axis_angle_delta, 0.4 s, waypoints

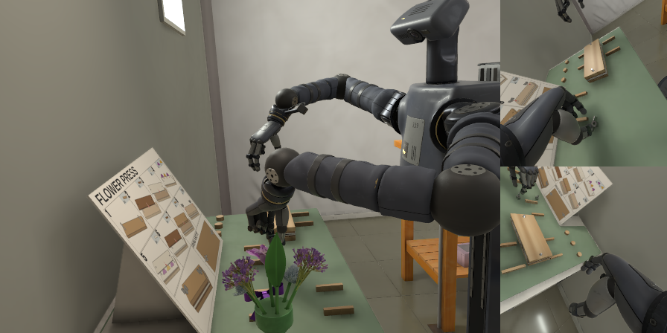R 496 -227 148, 0 0 -100, 82 57 0, 69, tips 15 5 124, 24 89 126, 6 89 126, -10 41 66, -21 39 59. L 488 203 61, 0 0 -100, -39 92 0, 11, tips 15 -28 124, 15 -66 125, 6 -43 74, -10 -40 66, -21 -39 60. Base. Camera 486 1042 423, 5 -98 -21, -100 -3 -8

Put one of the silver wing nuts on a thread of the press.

right position: 0.0 0.1 0.0; rotation: 0.42 -0.82 -0.39 0.4; gripper: 6.9; thumb: 0.0 0.0 0.0; index: 0.0 0.0 0.0; middle: 0.0 0.0 0.0; ring: 0.0 0.0 -0.1; little: 0.0 0.0 0.0
left position: 0.0 0.2 -0.8; rotation: 0.31 0.04 0.95 0.8; gripper: 1.3; thumb: 0.0 0.2 0.0; index: 0.0 -0.1 0.0; middle: 0.0 0.0 0.0; ring: 0.0 0.0 0.0; little: 0.1 0.0 0.0
base: 0.0 0.0 0.0
